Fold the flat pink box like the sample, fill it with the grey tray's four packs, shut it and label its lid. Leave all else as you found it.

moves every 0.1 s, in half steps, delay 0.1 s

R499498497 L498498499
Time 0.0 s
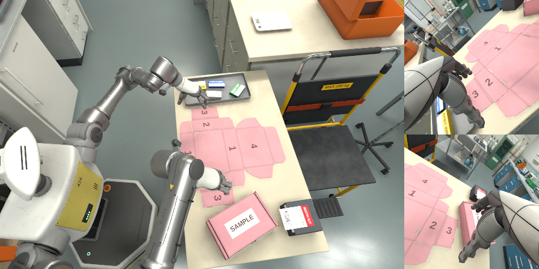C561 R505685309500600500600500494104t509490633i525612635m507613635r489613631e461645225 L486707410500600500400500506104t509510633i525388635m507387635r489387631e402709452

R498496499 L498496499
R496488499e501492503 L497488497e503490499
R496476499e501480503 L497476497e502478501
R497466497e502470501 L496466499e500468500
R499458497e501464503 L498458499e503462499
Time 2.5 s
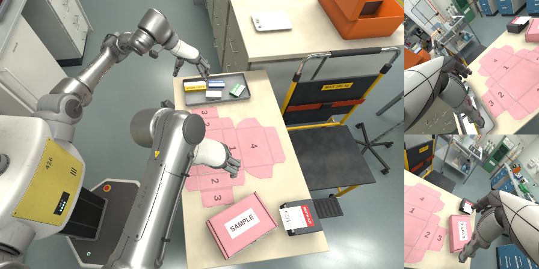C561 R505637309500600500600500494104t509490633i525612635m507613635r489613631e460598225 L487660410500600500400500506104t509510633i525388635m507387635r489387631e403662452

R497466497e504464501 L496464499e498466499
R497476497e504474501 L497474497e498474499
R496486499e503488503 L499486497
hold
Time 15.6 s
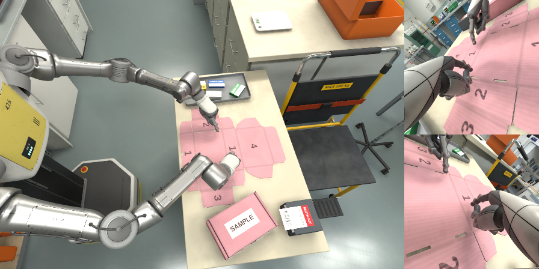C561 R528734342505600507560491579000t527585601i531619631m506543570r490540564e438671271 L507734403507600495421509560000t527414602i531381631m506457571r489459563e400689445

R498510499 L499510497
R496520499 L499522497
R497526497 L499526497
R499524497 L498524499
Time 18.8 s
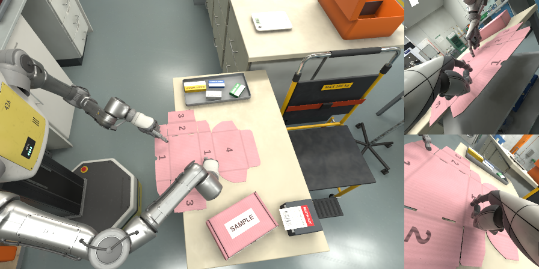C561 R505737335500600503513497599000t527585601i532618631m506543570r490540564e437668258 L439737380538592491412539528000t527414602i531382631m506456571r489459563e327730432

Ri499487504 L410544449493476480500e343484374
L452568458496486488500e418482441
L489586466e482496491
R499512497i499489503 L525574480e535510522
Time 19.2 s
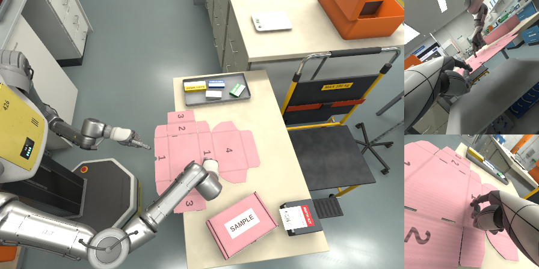C561 R505737335500600502513498599000t527585601i532617632m506543570r490540564e437668258 L422745369552585494416553510000t527414602i531382631m506456571r489459563e295729407

L547546494e560516527
L552506503e566514529
Ri498491502 L545470504e561512530
L528430504e554508533
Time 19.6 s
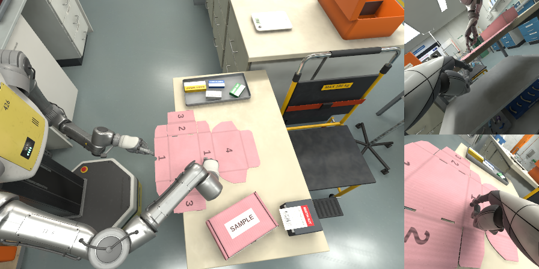C561 R505737335500600503512497599000t527585601i532616632m506543570r490540564e437668258 L430755367553585494416553510000t527414602i531382631m506456571r489459563e304731411

Ri497491502 L512400502e550504532
Ri497491502 L514388503i500499499e560504527
L525390503e576506518
Ri498491503 L539396504i500497499e595506510
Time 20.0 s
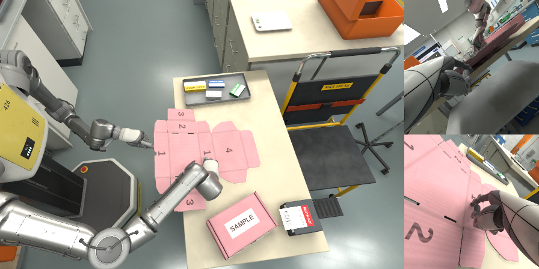C561 R505737335500600503512497599000t527585601i531617631m506543570r490540564e437668258 L435737368552585494416553510000t527414602i531383632m506456571r489459563e316733417

Ri498492503 L549400506e607502504
R498512495494500500500 L561406508e619494502
L567418510e615488501
L548446508e581488501
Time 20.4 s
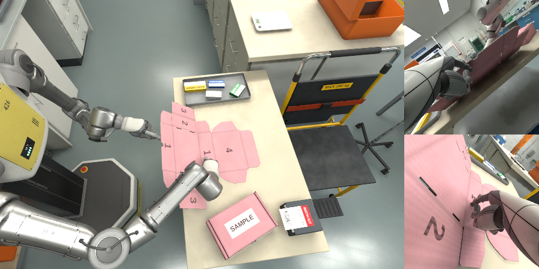C561 R505737335500600503512497599000t527585601i531618631m506543570r490540564e437668258 L445716369552585494416553510000t527414602i531382631m506456571r489459563e338733419

Li501497499
Ri497492503 L473528498
R496510499 L437570491i501497498e387518481
R497504501 L425596489
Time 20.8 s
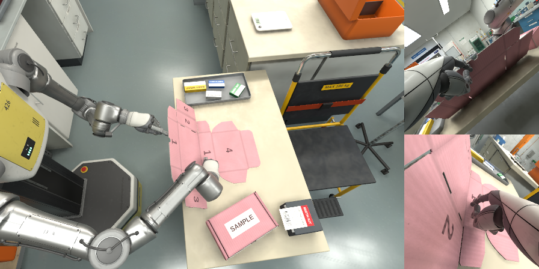C561 R505737335500600503512497599000t527585601i532618631m506543570r490540564e436668258 L449712370552585494415552510000t527414602i532381631m506456571r489459563e344732419

R499494502 L435606490i500498499
R500468504 L451616494i499499500
R495442507 L464614495
R469432518503500499500i501504499 L475582497i499502501
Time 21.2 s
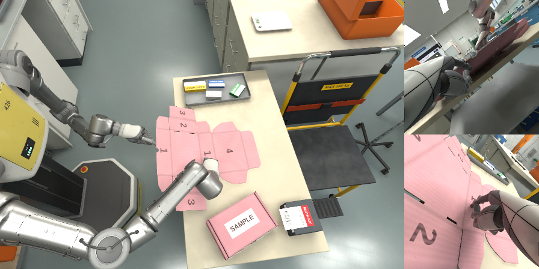C561 R505733336500600501512499599000t527585601i529611634m506543570r490540564e437664257 L435737368552585494416553510000t527414602i531379630m506456571r489459563e312733413

R439444532509500499500i502507497e491482456 L485546499i500502501e475496493
R411470543513500499500i502507497e482500451 L494518500e495498502
R395498550518500498500e475522454
R416530541515500499500
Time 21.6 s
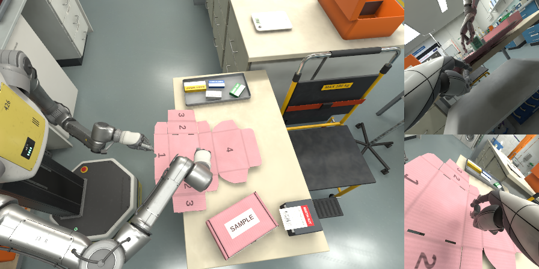C561 R491724343501600508512492599000t527585601i531617631m506543570r490540564e434664246 L433746367552585494416553510000t527414602i531381631m506456571r489459563e309732412

R450556524
R477572509504500501500i500501500
R492574499
R495560490
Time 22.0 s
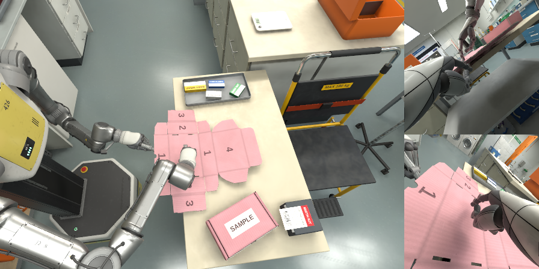C561 R482734348501599513512487598000t527585601i531618631m506543570r490540564e431671246 L433746367552585494416553510000t527414602i531381631m506456571r489459563e309732412

R496544483i500498501
R494532487i500495502
Ri501493503
Ri501490505
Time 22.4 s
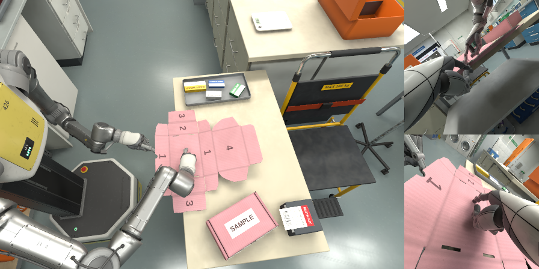C561 R482741346502599517512483598000t527585601i531630626m506543570r490540564e428676246 L432746367552585494416553510000t527414602i531386633m506456571r489459563e309732412

R498514499i501487506 Li500495498
R498512499492498499500i500486507
Ri500485507 L507480503499506502500i500494497
R496514499i500484507 L517458506500514504500i500493497
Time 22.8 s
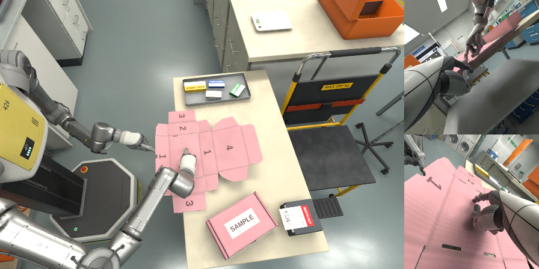C561 R482742346502598518512482598000t527585601i532630626m506543570r490540564e428676245 L432746367552585494415552511000t527414602i531387633m506456571r489459563e310732414

Ri500482507 L528448511502516507500i501491496
Ri500480508 L536450512502516507500i501490496
Ri500479508 L543458512502516507500
L547466511502514507500i501491497
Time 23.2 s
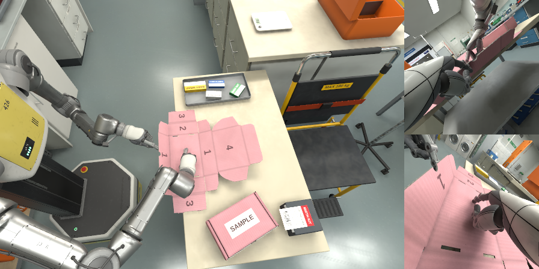C561 R482742346502598518512482598000t527585601i532628627m506543570r490540564e428676245 L438738369547587489415549519000t527414602i531384632m506456571r489459563e323731426

Ri500479508 L554478514500512504500
Ri499477508 L556490515500512504500i500489496
Ri499476508 L535498526500516504500i500487495
Ri499473508 L501502541501522503500i499488495
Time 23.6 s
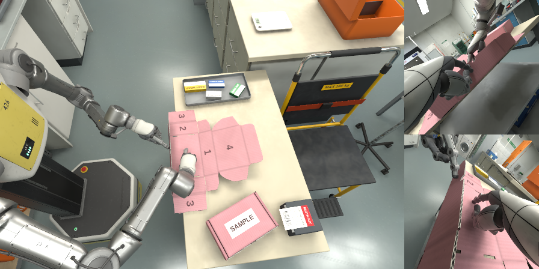C561 R482741346502598518512482598000t527585601i531626628m506543570r490540564e428676245 L449734372542590485416544530000t527414602i532382631m506456571r489459563e341725440

Ri499472508 L469502554501528503500
L446502563501530503500i498496498
Ri499472508 L456502548501522503500i498498499
Ri499471508 L479500522i498500499
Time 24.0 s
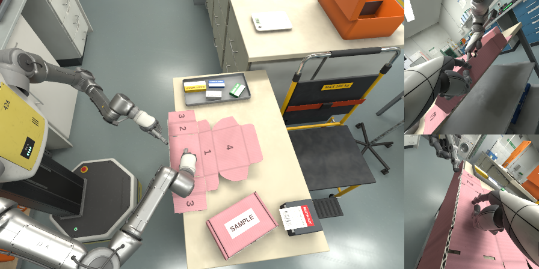C561 R482741347502598518512482598000t527585601i531624629m506543570r490540564e428676245 L443734381538590479422543546000t527414602i532373627m506456571r489459563e338715458

Ri499470507 Li498501500
Ri499469507
L500500500499500502500i499502501
Ri498469507 L503506531499514502500i499503502
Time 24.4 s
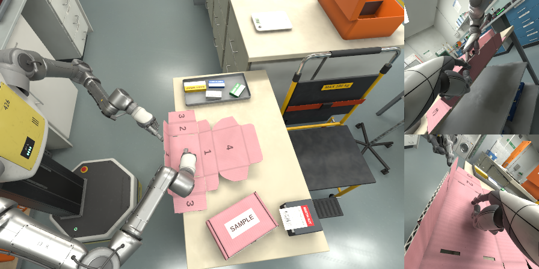C561 R482741347502598519512481597000t527585601i532623629m506543570r490540564e428676246 L440734384536591478424542549000t527414602i531374627m506456571r489459563e337710463

Ri498468507 L506514575500532500500i499503502
Ri498468507 L507514595500538500500i499502502
Ri498467507 L507510588499534502500i499504502
L508508576499530502500i499506502
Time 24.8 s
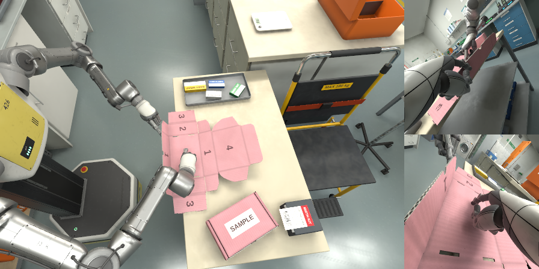C561 R482741347502598519512481597000t527585601i532621630m506543570r490540564e428676245 L441737396531591471434542562000t527414602i531377630m506456571r489459563e342690480

L517502562501526503500
L531494548503520503500i500503501e613352513
L540488536505518504500e611378491
L548484520509520505500
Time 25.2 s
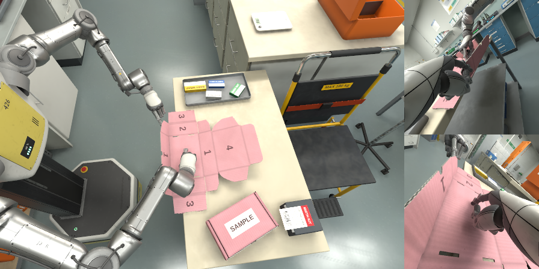C561 R482741347502598519512481597000t527585601i532621630m506543570r490540564e428677245 L445738408525591466447542574000t527414602i530383632m506456571r489459563e361658489

L560478506510522508500i500499500
L564476490514524509500
L561476474516522508500i499497499
L547476456516514508500
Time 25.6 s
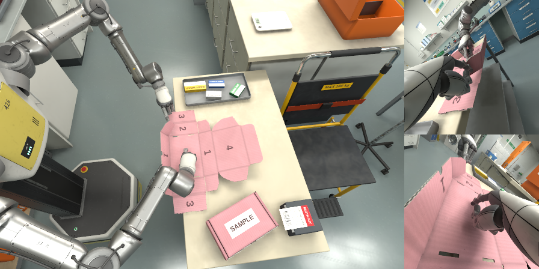C561 R482741347502598519512481597000t527585601i532620630m506543570r490540564e428677245 L456734411516594469458535584000t527414602i531384632m506456571r489459563e384638481

L529478440518506509500
L506482434519502507500i500497499
Ri497469507 L488488431517500506500
L474498434517500506500i501497499
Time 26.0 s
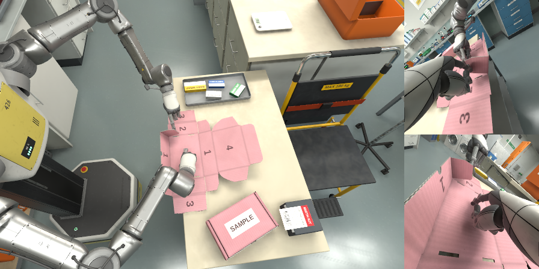C561 R482741347502598519512481597000t527585601i532621630m506543570r490540564e428677245 L462730400508598480462522590000t527414602i530383632m506456571r489459563e398629471

L464508442515500506500
L467512457511500504500i501498499
L475508476507500503500
Ri498468506 L488484491i501499499
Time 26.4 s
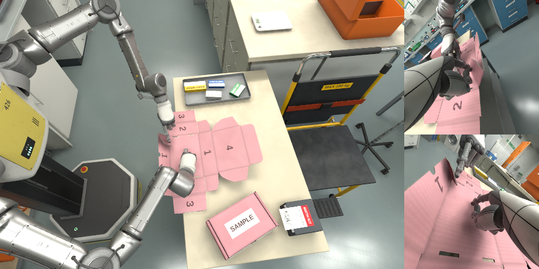C561 R482741347502598519512481597000t527585601i531621630m506543570r490540564e428677245 L455732389504600491461510592000t527414602i530380631m506456571r489459563e402628467

L499456502501500503500i501500499
R489522489487508501500i497468506 L507430509
R483522489487518501500 L508418512499498502500i501501500
R476524491486528503500 L516424530497488507500i500501501
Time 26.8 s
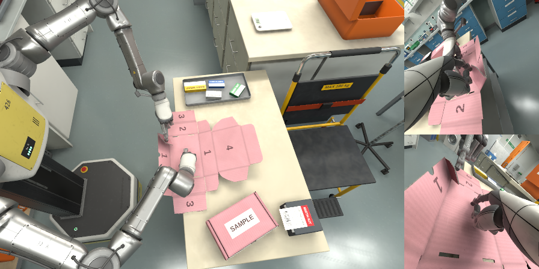C561 R482741347502598519515481597000t527585601i532619631m506543570r490540564e428677245 L455724389503600492461509592000t527414602i531380630m506456571r489459563e401618465

R470522495484536503500 L524444550494474515500
R467522496484542503500 L537466572489458524500
R467524498486542503500 L541482588484446530500
R471524498486538503500 L543488595483440532500e499478491
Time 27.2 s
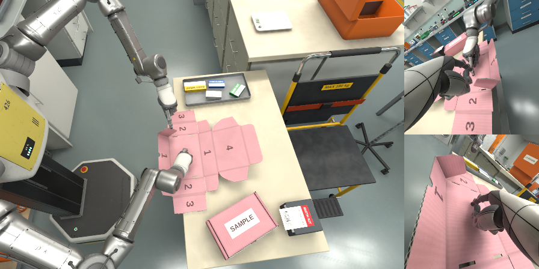C561 R477740348505599516539483591000t527585601i531619631m506543570r490540564e422685241 L460711399495599487444508582000t527414602i531381631m506456571r489459563e398604464

R474524496486534503500 L543490595485440533500e494498504
R481524495486522503500 L529494564491460522500e495508509
L510498525496484509500e500510504
R495524492487502506500 L502498501
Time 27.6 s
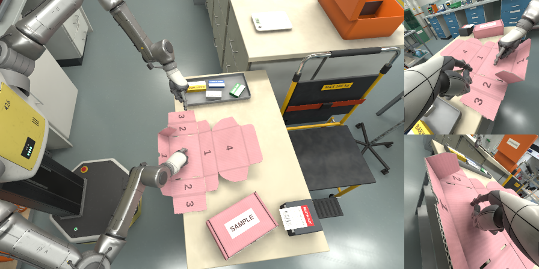C561 R473740349508599514559484579000t527585601i532618631m506543570r490540564e414696243 L467709417482594471416500554000t527414602i531381631m506456571r489459563e396602464

hold
hold
hold
hold
Ri496471506 L500498496
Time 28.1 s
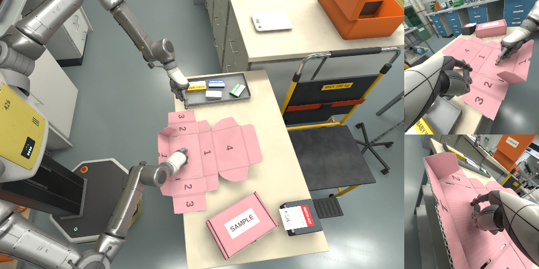C561 R473740349509599514560484579000t527585601i532618631m506543570r490540564e414696243 L468709418482594471415500553000t527414602i531381631m506456571r489459563e396602465

hold
Ri495471506
L499500497
hold
L516510497497492503500
L560534495485474511500e531566497
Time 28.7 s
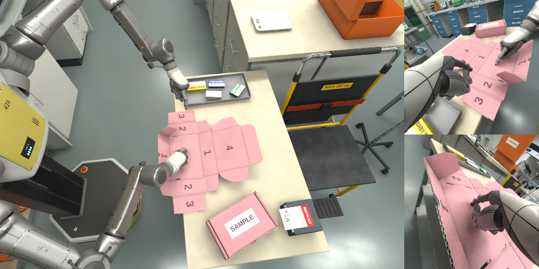C561 R473740349509599514559484579000t527585601i531618631m506543570r490540564e414696243 L468709417482594471415500553000t527414602i531381631m506456571r489459563e397603464

L596558494475458516500e547612494
Ri496471505 L610568497469450518500e548626486
L610568497469448518500e547620471
Ri496472505 L609566494471448519500e549616455
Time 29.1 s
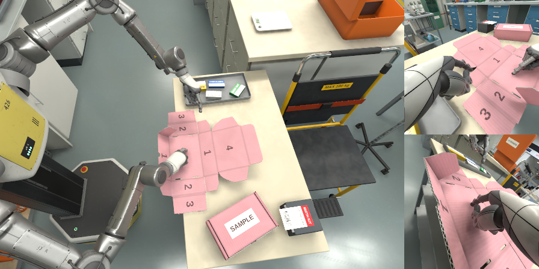C561 R473740349509599514559484579000t527585601i531618632m506543570r490540564e414696243 L485719416481586452405496530000t527414602i531381631m506456571r489459563e405620462

L604564490472450517500e545618444
Ri496473505 L594560482475454514500e538614440
L575548473481464510500e526596442
L543530454490480505500
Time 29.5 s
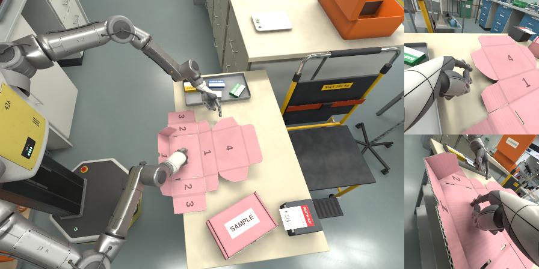C561 R473740349509599514559484579000t527585601i531618632m506543570r490540564e414696243 L509733412492570429401484495000t527414602i531381631m506456571r489459563e416648448

Ri496473505 L515500448
Ri496474505 L493464463496500499500
L479436483494504498500
L472420496492506499500
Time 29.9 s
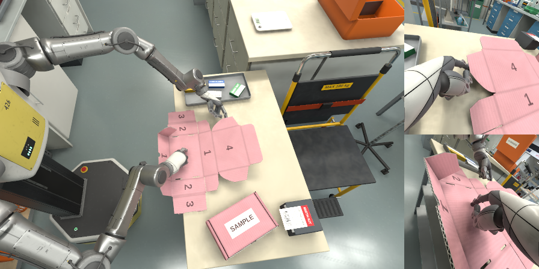C561 R473740349509599514559484579000t527585601i531618631m506543570r490540564e414696243 L512732404494567426402482491000t527414602i531381631m506456571r489459563e416647447

Ri497474505 L465418497490508498500
L456422496489510500500
L446430496489510500500
L436436495489510500500
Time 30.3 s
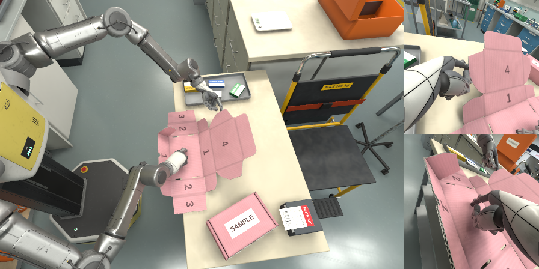C561 R473740349509599514559484579000t527585601i531618631m506543570r490540564e414696243 L504716403491562422402483497000t527414602i530381631m506456571r489459563e411634456

Ri496474505 L427444494489510500500i502501500
Ri496475505 L421454494494510500500
L417466492496512500500
L413478493497512501500
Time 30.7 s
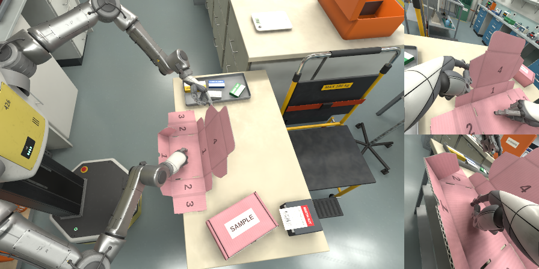C561 R473740349509599514559484579000t527585601i531618631m506543570r490540564e414696243 L489704402487558419402483504000t527414602i531380630m506456571r489459563e401624467

R495524490i497475505 L411488492498512499500i501503501
L410498489500512500500i501503502
L426504491502510501500
L467504496506506502500i501504502
